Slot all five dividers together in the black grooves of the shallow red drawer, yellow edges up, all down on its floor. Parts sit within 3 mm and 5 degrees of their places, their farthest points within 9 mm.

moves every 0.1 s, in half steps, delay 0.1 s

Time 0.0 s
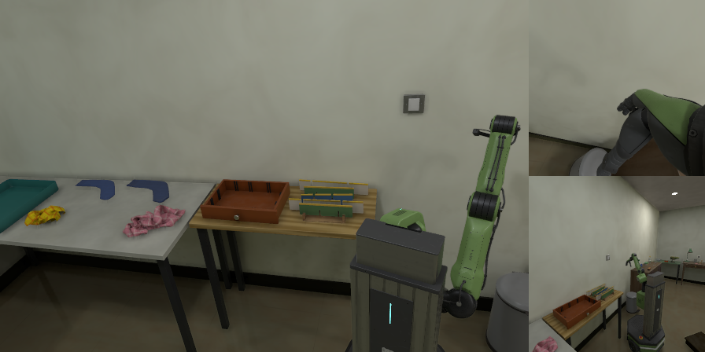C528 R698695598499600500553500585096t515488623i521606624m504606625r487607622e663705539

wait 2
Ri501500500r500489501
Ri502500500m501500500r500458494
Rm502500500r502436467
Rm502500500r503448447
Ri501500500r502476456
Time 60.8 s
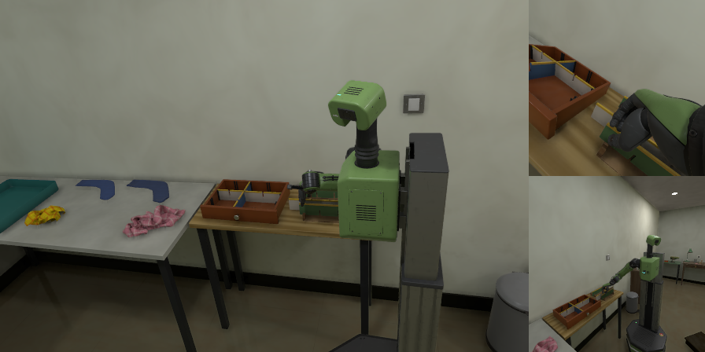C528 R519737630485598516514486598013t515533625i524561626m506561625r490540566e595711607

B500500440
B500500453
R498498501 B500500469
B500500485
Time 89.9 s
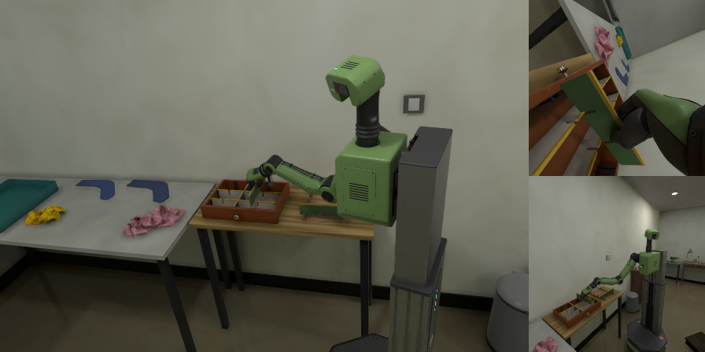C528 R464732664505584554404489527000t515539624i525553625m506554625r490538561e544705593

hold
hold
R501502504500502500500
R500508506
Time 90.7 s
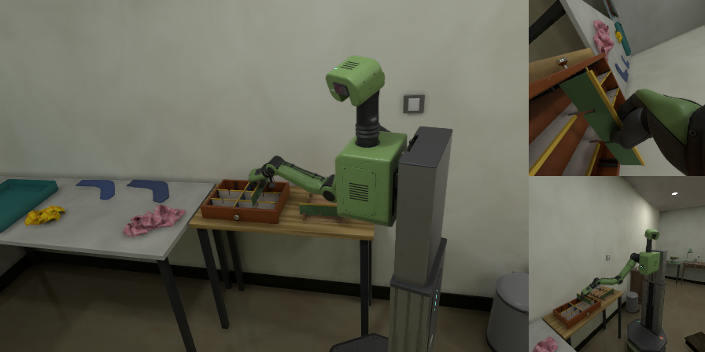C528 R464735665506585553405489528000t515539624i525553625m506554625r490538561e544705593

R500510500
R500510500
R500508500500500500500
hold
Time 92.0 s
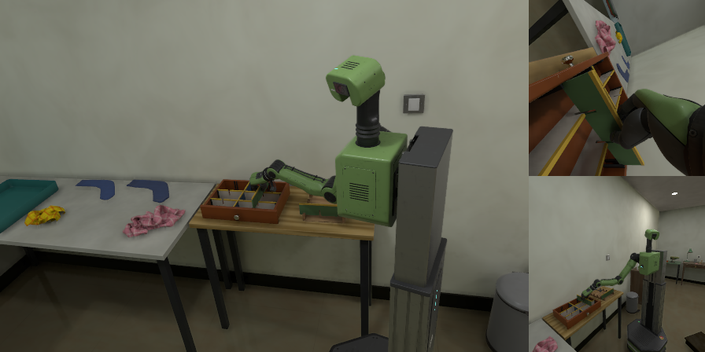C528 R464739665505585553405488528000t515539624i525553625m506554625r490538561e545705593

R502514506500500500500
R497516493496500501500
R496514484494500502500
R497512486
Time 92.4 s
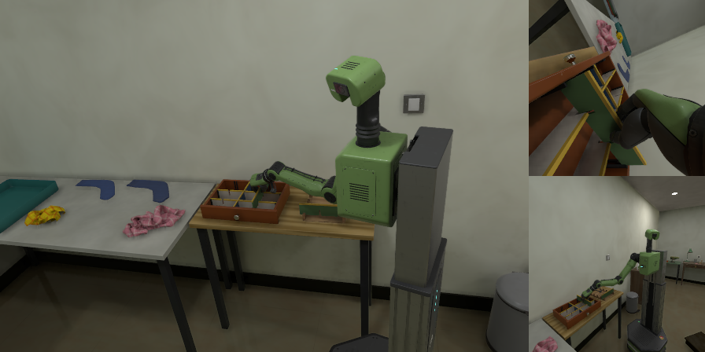C528 R464741664504585552405488528000t514539624i525553625m506554625r490538561e545706592

R495512493
R500512506501500497500
R504510518503500497500
R506508515
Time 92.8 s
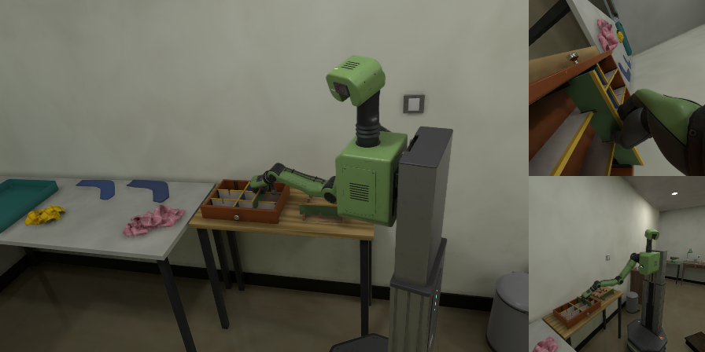C528 R464743665505585552405488528000t515539624i525553625m506554625r490538561e545705592

R503510507
R498510494498500501500
R494508483496500501500
R495506487
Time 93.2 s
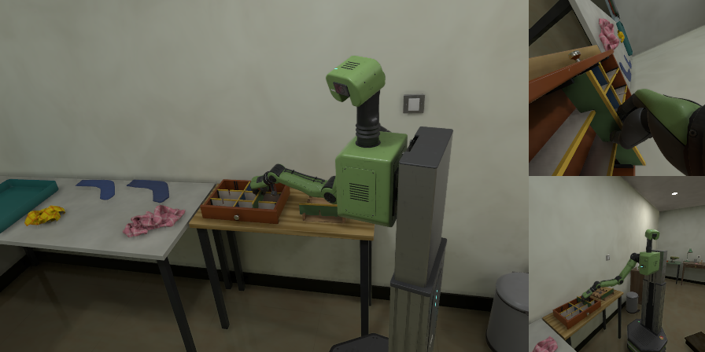C528 R464744664504586552405488528000t514539624i525553625m506554625r490538561e545706592

R498504494
R500506500
R501508504
R501506504
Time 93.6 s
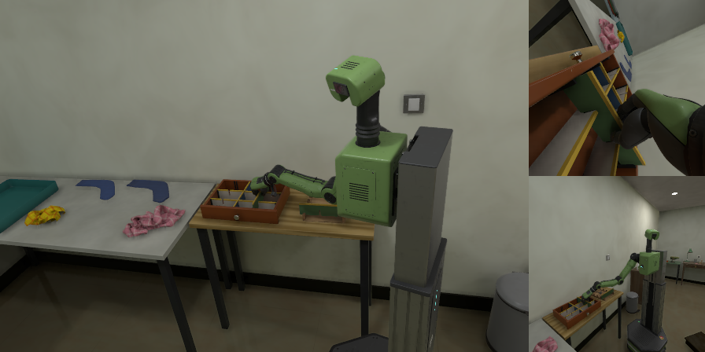C528 R464745665504586552405488528000t514539624i525553625m506554625r490538561e545706592

hold
hold
R500506500
R500518500e500518500
R500532500e500532500
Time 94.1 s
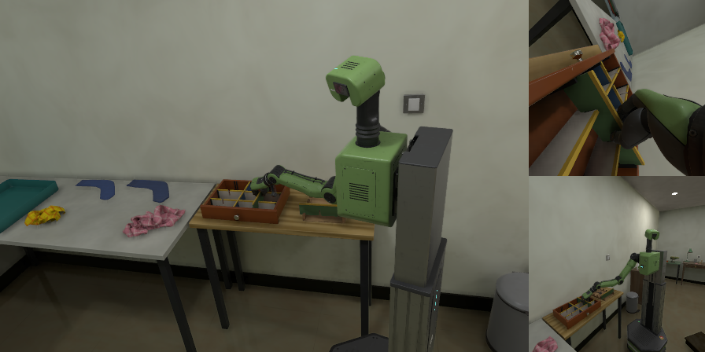C528 R464746665504586552405488528000t514539624i525553625m506554625r490538561e545707592

R500536500e500538500
R500526500e500524500
R500512500
R500506500500500500500
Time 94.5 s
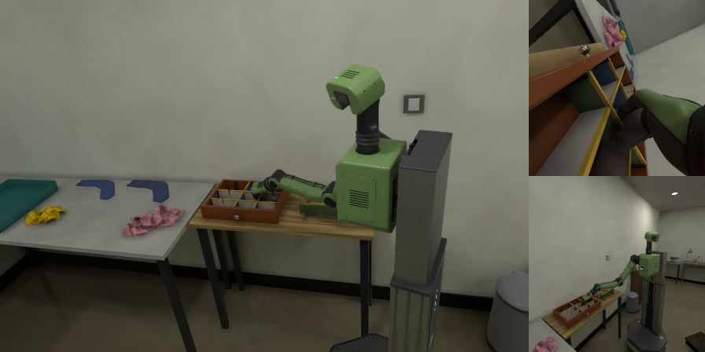C528 R464751665504585552405488528000t514539624i525553625m506554625r490538561e545712592

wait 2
Rt502514495i498493497m499493497r500499501
R500504500t501505499i499498499m500498499
Rt500499500i500501500m500501500r500501500
R501502502t500498500i500502500m500502500r500501499
Rt500497500i500503500m500503500
Rt500496500i500504500m500504500
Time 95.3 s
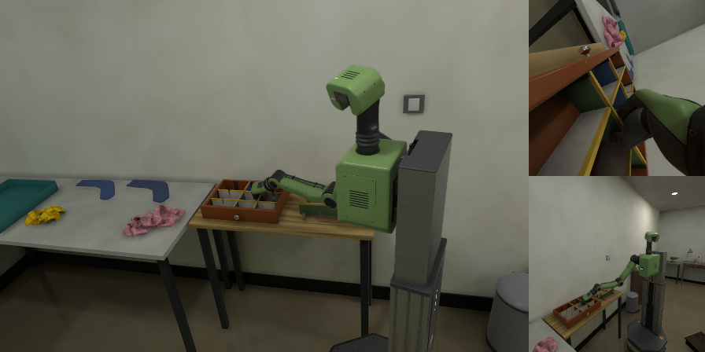C528 R464751665504585552405488528004t514537624i525555625m506556625r490539561e545712592

hold
Rt501498500i500504500m500503500r500500502
Rt501499500r500501503
Rr500501504
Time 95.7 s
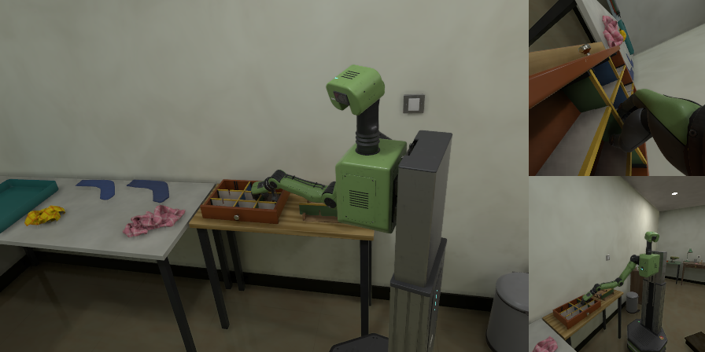C528 R465751665504585552405488528011t514533624i525559625m506560625r490538562e545712592

R500488500t501499500i499501500m500501500r500501503
R499464498502500499500r500501502
R503442497504498500500
R511428496510498503500
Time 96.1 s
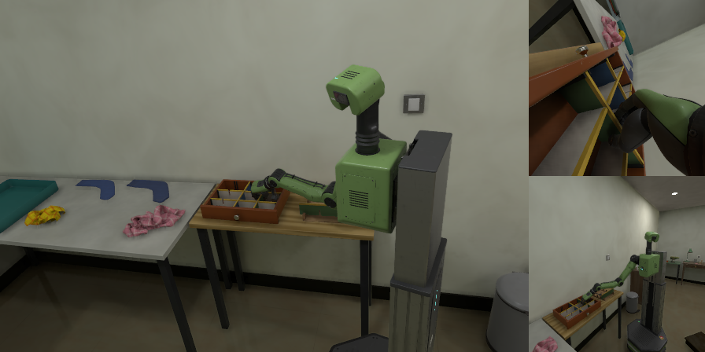C528 R464747665504585552405488528013t515533624i524561625m506561625r490540566e545712592

R527440488515496507500
R545464477524492512500
R562486466528488517500
R571488463529484519500
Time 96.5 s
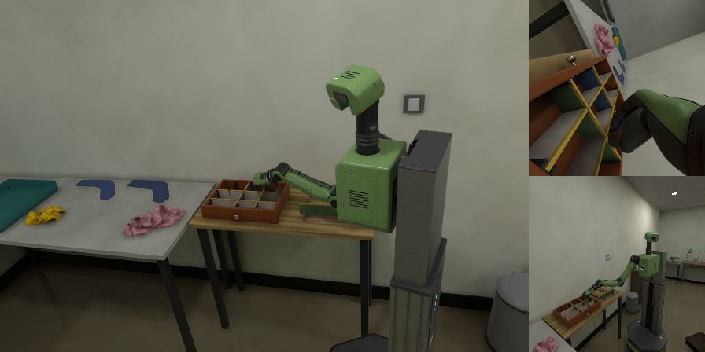C528 R471736662496578563405478521014t515532624i524561625m506561625r490540566e560718589

R578486462529482519500
R580484464528480517500
R578484464525476516500
R575482466522472513500
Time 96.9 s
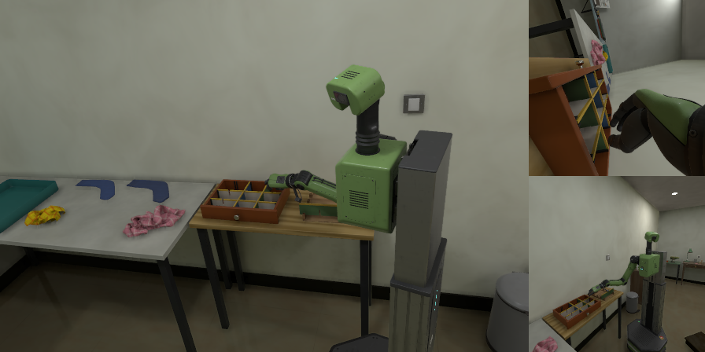C528 R486732655478562575407463503014t515532624i524561625m506561625r490540566e588720588

R569482468519468510500
R561484469515466507500
R552484472510464503500
R542484476506462500500
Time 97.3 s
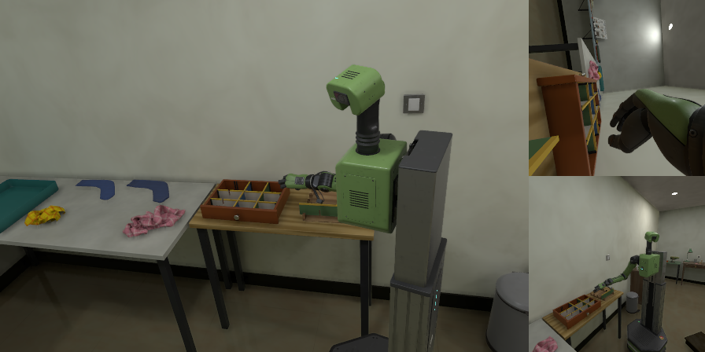C528 R499728648456551574412458477014t515532624i524561625m506561625r490540566e612707595

R535482478506462498500
R528482479503462497500
R524480478502462493500
R520478480501462491500
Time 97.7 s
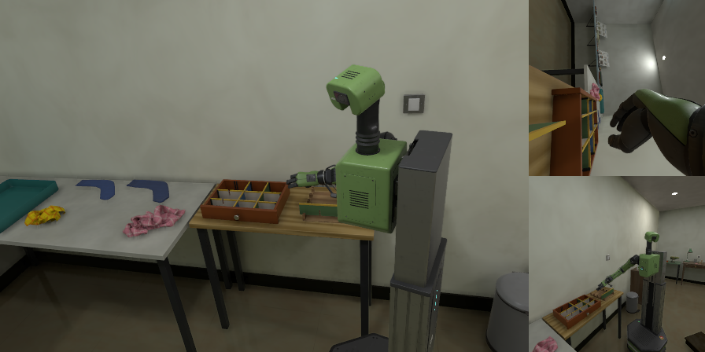C528 R505724643438549561421460453014t515532624i524561625m506561625r490540566e621688607

R516476479501462491500
R511474479501464491500
R509472479500464489500
R507470478500464487500
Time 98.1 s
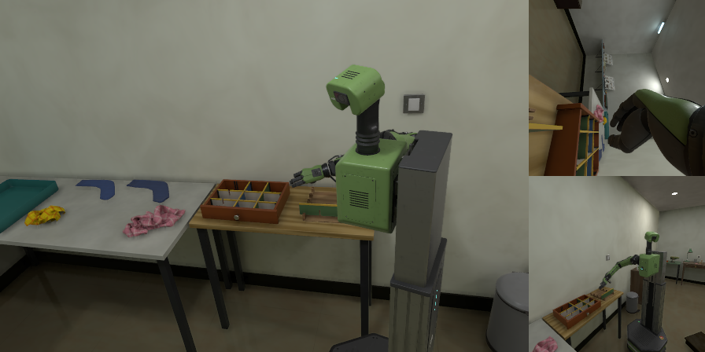C528 R508720638428553544434465433014t515532624i524561625m506561625r490540566e621670617

R506470476501464487500
R506468476502464489500
R504466477502464489500
R505466474502464489500
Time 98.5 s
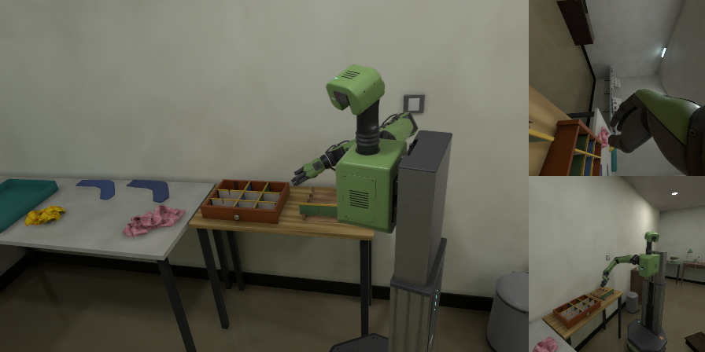C528 R509713633424559525451471418014t515532624i524561625m506561625r490540566e615652625

R505466473503464486500
R505466474503464486500
R507466474503464486500
R512468474501464487500
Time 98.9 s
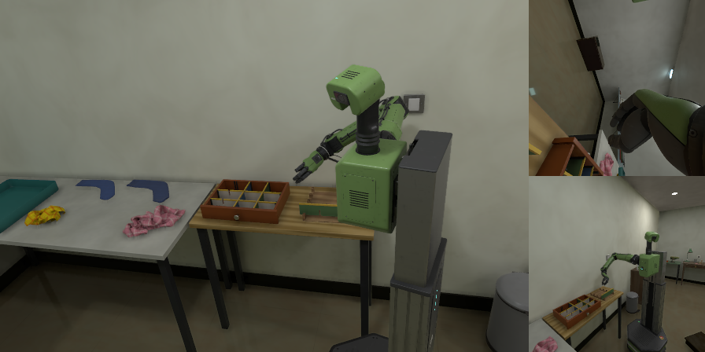C528 R510707627426566507471477407014t515532624i524561625m506561625r490540566e607637629

R512468474501464487500
R512470476501466487500
R509472479500472489500
R508478482500478489500
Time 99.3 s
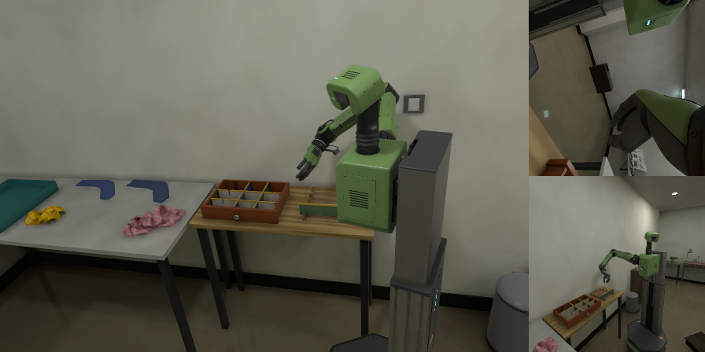C528 R513701621432573490492480402014t515532624i524561625m506561625r490540566e598625630

R507486489500486494500
R504494494
R502498499500498500500
R500500500
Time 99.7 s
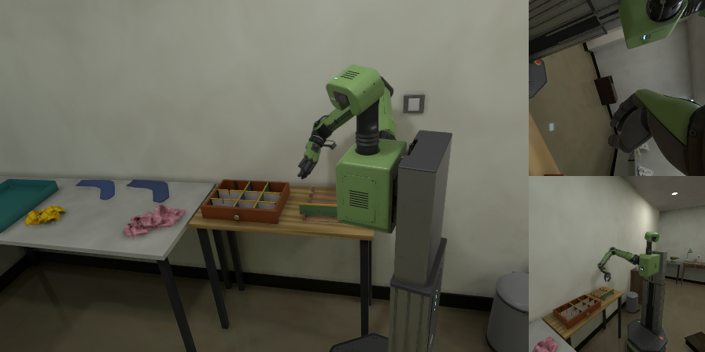C528 R514698619436575485500480402014t515532624i524561625m506561625r490540566e595622630

hold
B500500495
B500500481
B500500461
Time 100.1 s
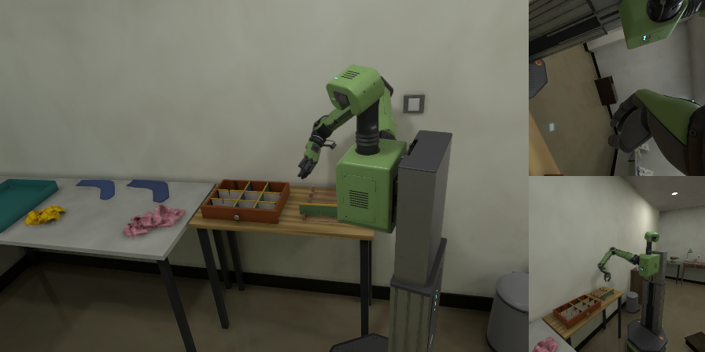C528 R515698619436576485499480402014t515532624i524561625m506561625r490540566e597622629

R503500501 B500500446
B500500443
B500500451
B500500466
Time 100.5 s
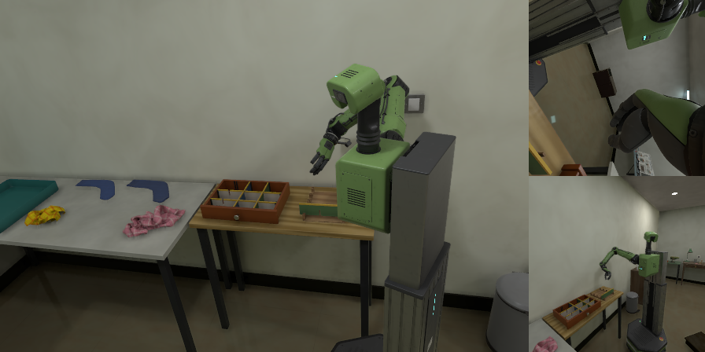C528 R532698626435575495485480403014t515532624i524561625m506561625r490540566e615622624

hold
R497500499
hold
hold
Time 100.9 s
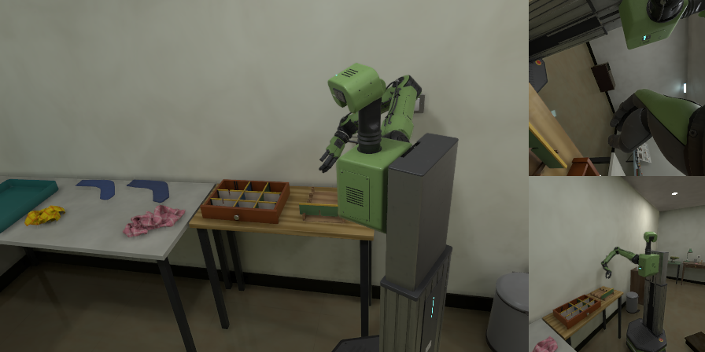C528 R537699628434575497481480404014t515532624i524561625m506561625r490540566e618622623

hold
hold
R500502500
R500508500e500508500
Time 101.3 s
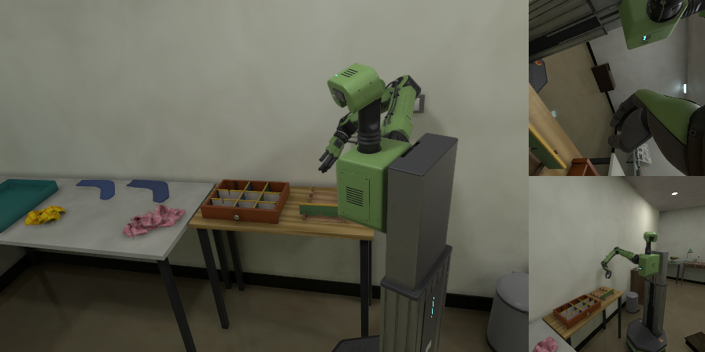C528 R537699627434576497481480404014t515532624i524561625m506561625r490540566e618622623

R500520500e500522500
R500534500e500536500
R498546501e500544500
R498556501e500550500
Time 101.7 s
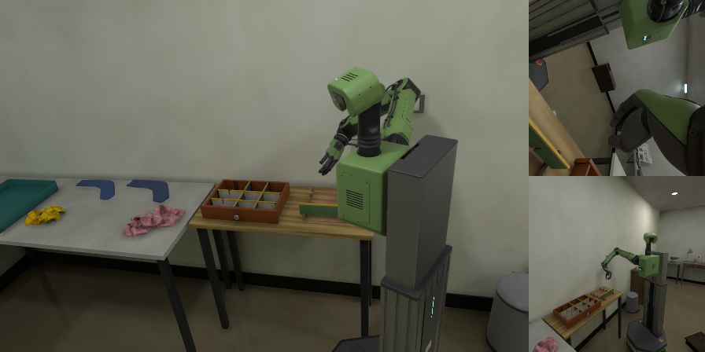C528 R537704627435576497481480404014t515532624i524561625m506561625r490540566e618628623

R497554499e500550500
R497550499e500548500
R498548501e500548500
R498548501e500548500
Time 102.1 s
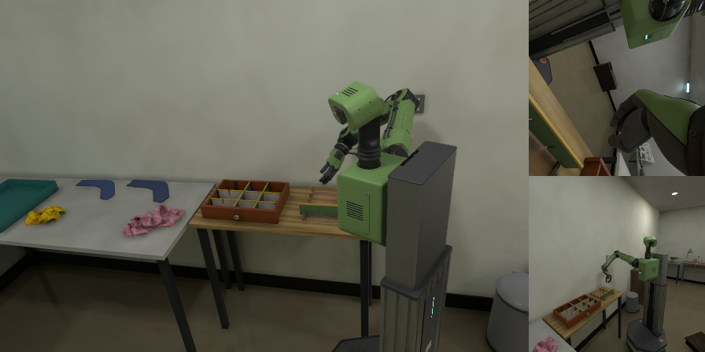C528 R537715627435576498481481404014t515532624i524561625m506561625r490540566e618639623

R498548501e500548500
R498548501e500548500
R498548501e500548500
R498550501e500548500
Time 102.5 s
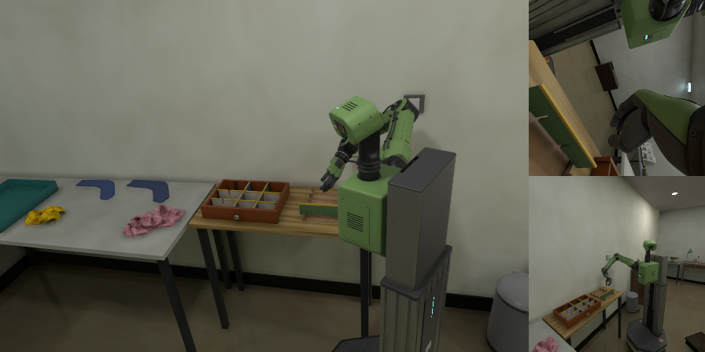C528 R537725627435576498481481404014t515532624i524561625m506561625r490540566e618649623

R498548501e500548500
R498548501e500546500
R498540501e500544500
R498526501e499534498
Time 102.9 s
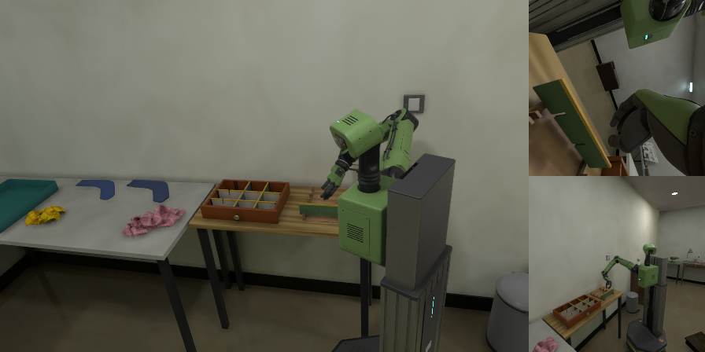C528 R537735627435576498481481404014t515532624i524561625m506561625r490540566e618659623

R498512501
hold
hold
hold
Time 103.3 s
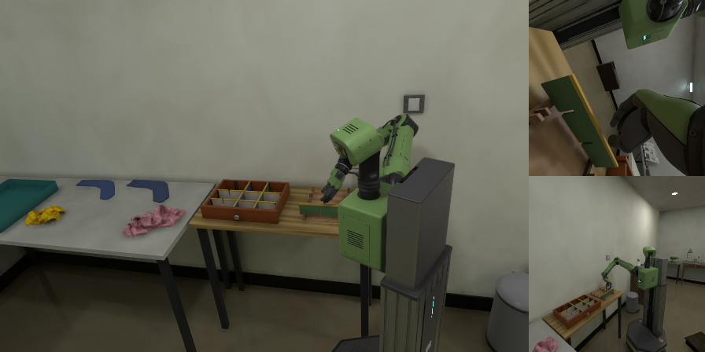C528 R537737628435576497481481404014t515532624i524561625m506561625r490540566e618661623

hold
R497518499507498497500
R495532498514498497500
R497538497512498498500
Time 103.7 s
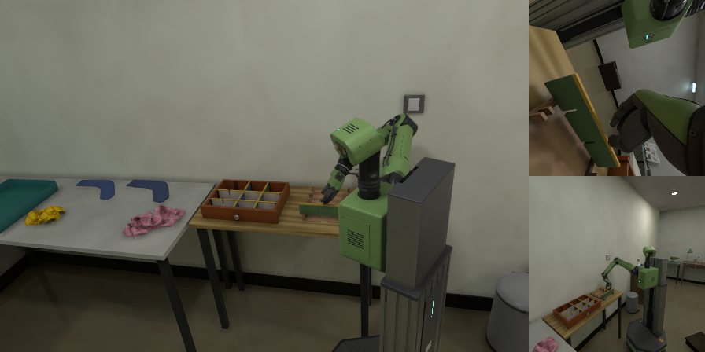C528 R536740627435576500482485403014t515532624i524561625m506561625r490540566e616660623

R501536497509502501500
R504532499507502502500
R503524497
R501512497
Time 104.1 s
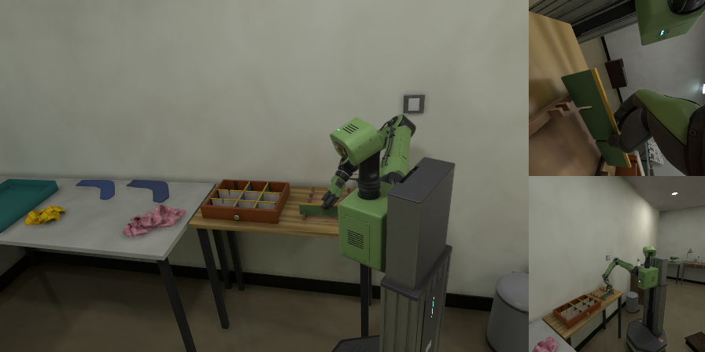C528 R537747627435576505481490402014t515532624i524561625m506561625r490540566e616662624

R499504498500500500500
R500502500
hold
Rt500503500i500497500m500497500
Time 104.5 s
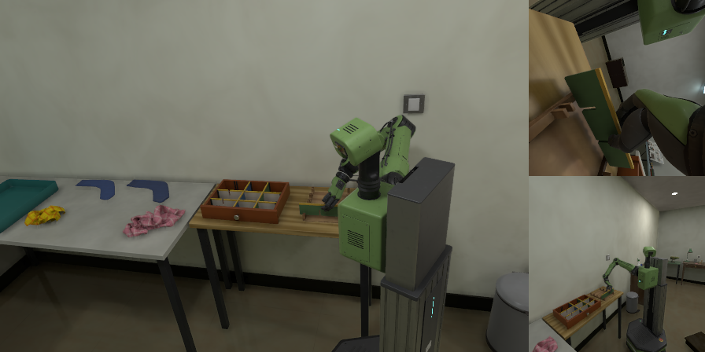C528 R537747627435576505481490402014t515532624i524561625m506561625r490540566e616662624

Rt500504500m500496500
Ri500496500m500496500
Rt500504500i500496500m500496500
Ri500496500m500496500
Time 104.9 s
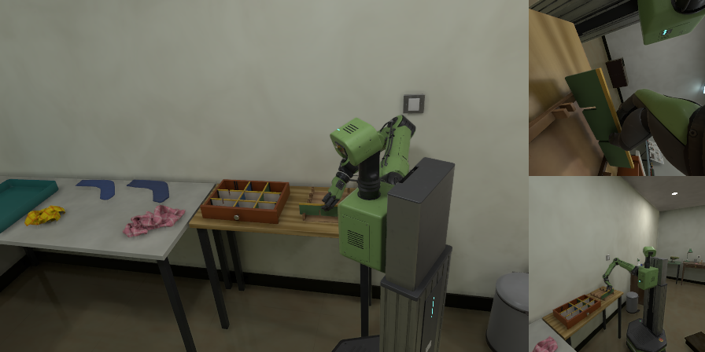C528 R537747627435576505481490402005t515536624i524557625m506557625r490540566e616662624

Rt500503500i500496500m500496500
R500502500t500499500i500496500m500495500
Rt500504498i500499499m500499499
Rt501513496i499496498m500496498r500500498
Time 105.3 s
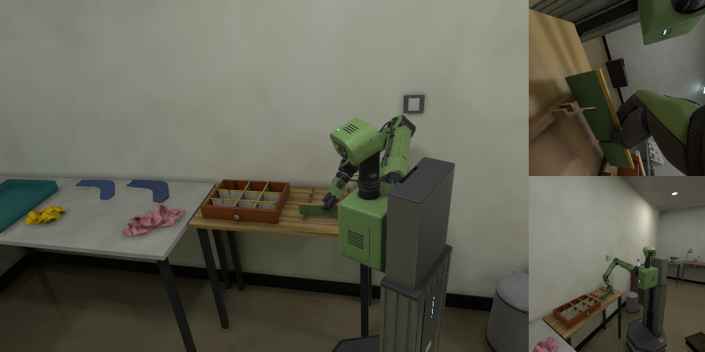C528 R537747627435576505481490402003t515536624i524553625m506553626r490540566e616662624

R498500501500500500500t503521492i498494497m499494496r500500497
Ri498492497m499492496
Rm499492495r500497499
Rt502517493i498491496r500497499
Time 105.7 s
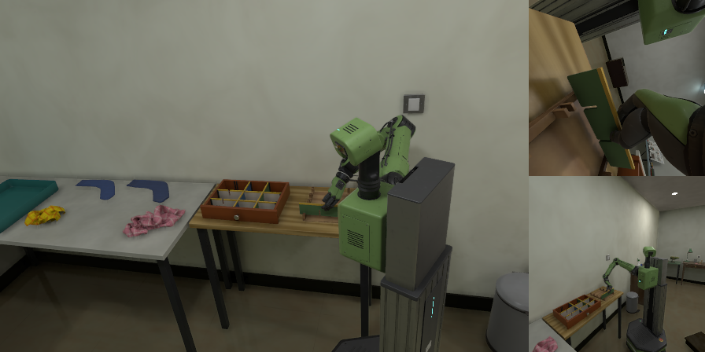C528 R537747627435576505481490402000t515540623i524555625m506554625r490540563e616662624

hold
Rr500498501
hold
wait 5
R498476501494500500500
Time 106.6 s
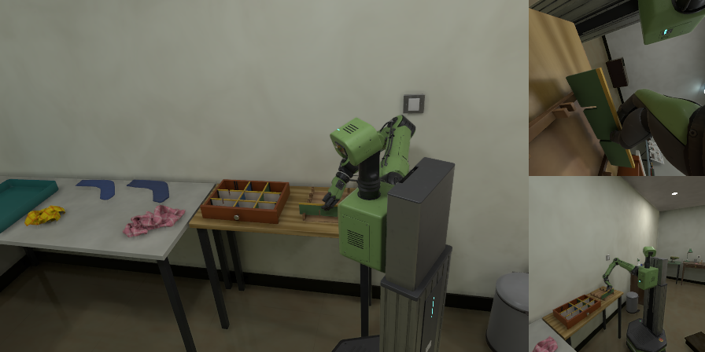C528 R537747627435576505481491402000t515540623i524554625m506554625r490536564e616662624

R497450503485498501500
R497424503481498501500
R499414503480498499500
R500428500485498499500
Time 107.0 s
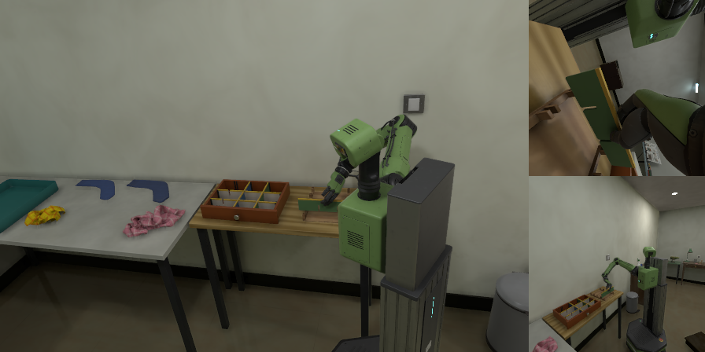C528 R536736628435576497482481404000t515540623i524554625m506554625r490536564e618660622

R500454500491500499500
R500480500
hold
hold
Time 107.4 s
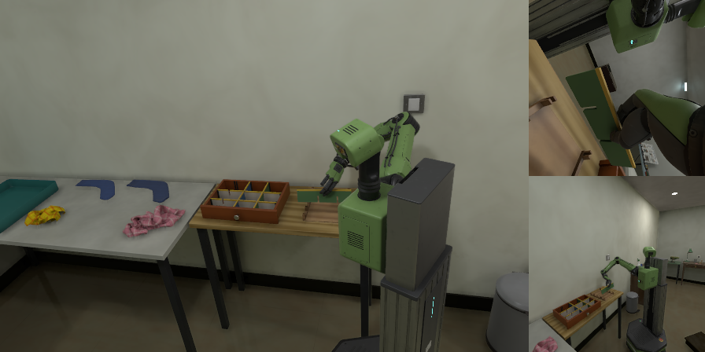C528 R536728627436576492482475405000t515540623i524554625m506554625r490536564e619658621

hold
B500500503
B500500512
B500500527
B500500542
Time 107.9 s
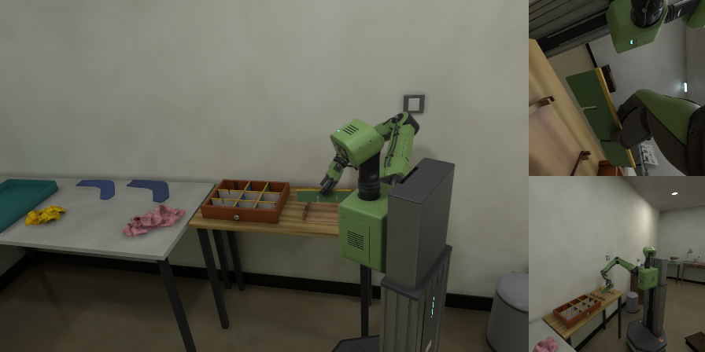C528 R534728627436576491484475404000t515540623i524554625m506554625r490536564e615658623

R497498499 B500500554
B500500564
R499498498 B500500572
B500500577
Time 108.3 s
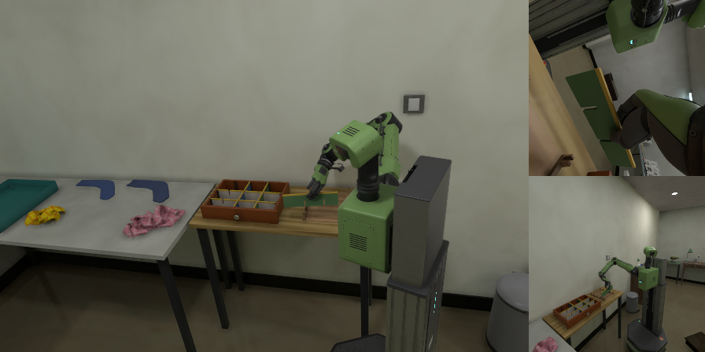C528 R515728620438576481499475403000t515540623i524554625m506554625r490536564e594658629

R499500498 B500500579
B500500579
B500500575
B500500570
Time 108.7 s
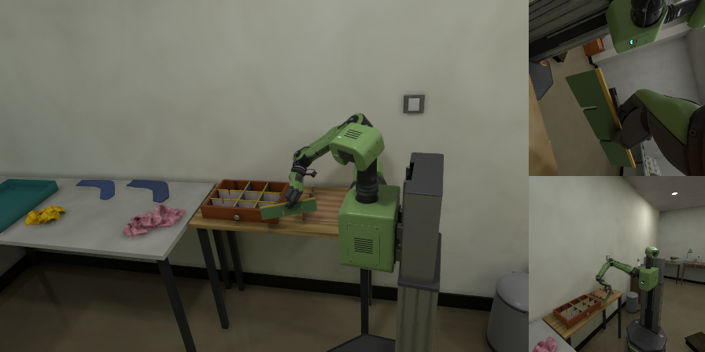C528 R491728604444576468521475405000t515540623i524554625m506554625r490536564e566658631

B500500561
B500500550
B500500537
B500500524
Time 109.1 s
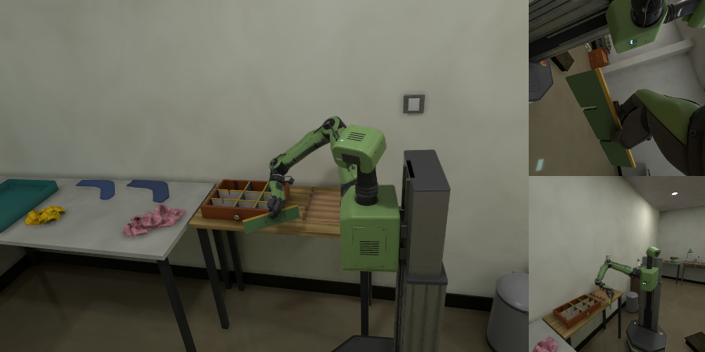C528 R475728590450576459536475410000t515540623i524554625m506554625r490536564e547658629

R501500502
hold
hold
hold
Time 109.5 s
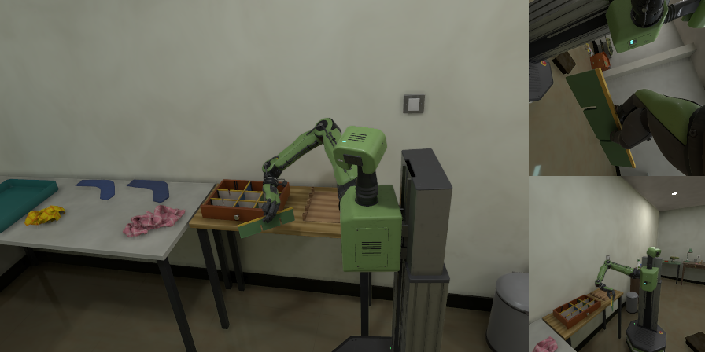C528 R473728588451576457539475411000t515540623i524554625m506554625r490536564e545658629

hold
R498498501
R489496511500506504500
R475492524500514511500
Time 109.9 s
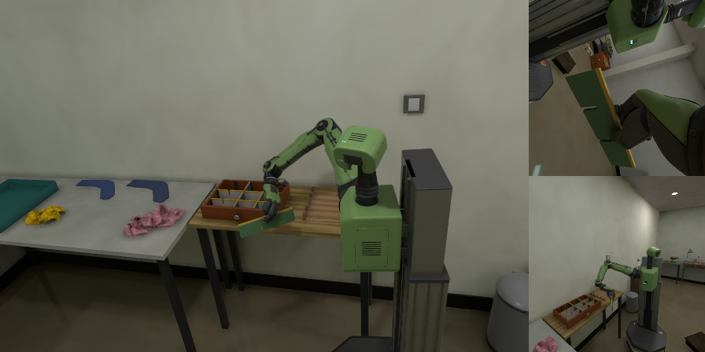C528 R473728588451576458538476411000t515540623i524554625m506554625r490536564e545659629

R463488537500522517500
R454484547501528521500
R451482552501532521500
R453482556500532522500
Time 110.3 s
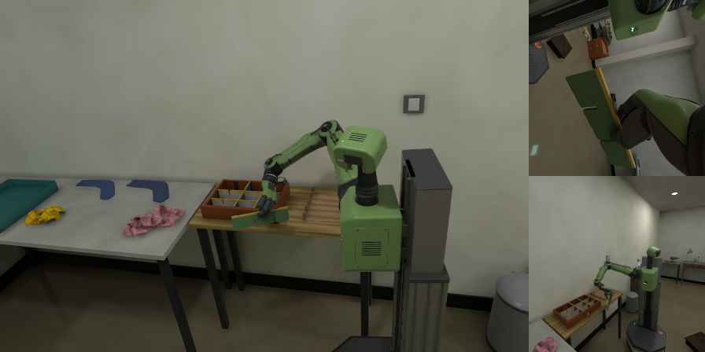C528 R464725596435569467526480406000t515540623i524554625m506554625r490536564e551664631

R454484560500534522500
R457484563498534522500
R460484564497534520500
R462486563496536518500
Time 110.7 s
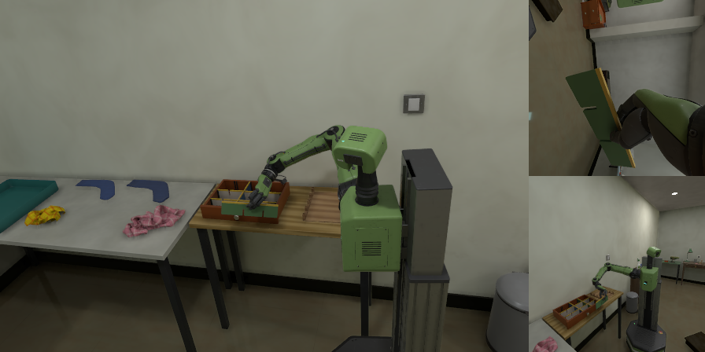C528 R454721609420558483506481402000t515540623i524554625m506554625r490536564e556672633

R464488565496536518500
R467492566496536518500
R471494566498536518500
R473494566497536516500
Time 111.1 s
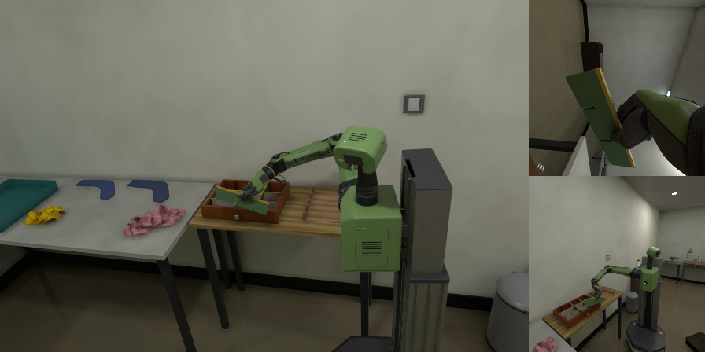C528 R447719624412547504484477404000t515540623i524554625m506554625r490536564e560681634

R475494565497536516500
R478494566496536517500
R480496565497536516500
R481496565497536516500
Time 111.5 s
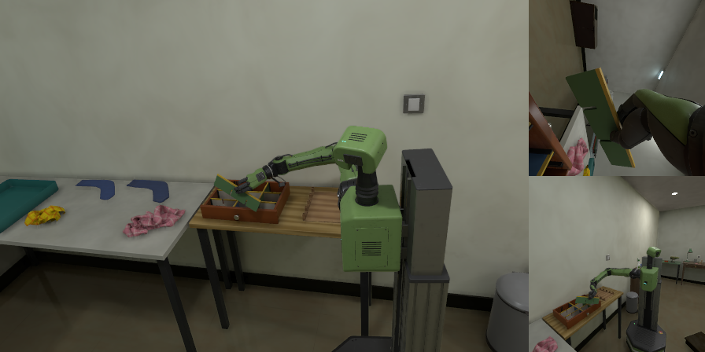C528 R442717638411537525463472411000t515540623i524554625m506554625r490536564e562691633

R483494562499536515500
R485492561500536517500
R485492561499536515500
R487492562499538515500
